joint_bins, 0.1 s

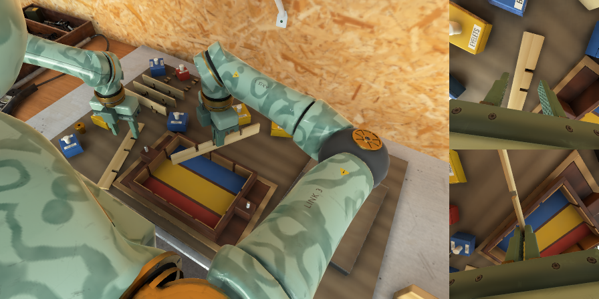R joints 96 15 -86 96 -134 113 75, 486 -16 123, 0 0 -100, -52 -85 0, 5. L joints 98 61 -103 126 105 -92 -66, 417 255 56, 0 0 -100, 35 -94 0, 51. Torso joints 220. Base. Camera 114 -270 639, 53 34 -78, 54 -84 0

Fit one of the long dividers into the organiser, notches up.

124 128 132 133 122 134 159 0 128 128 128 128 128 128 128 118 128 128 128 128
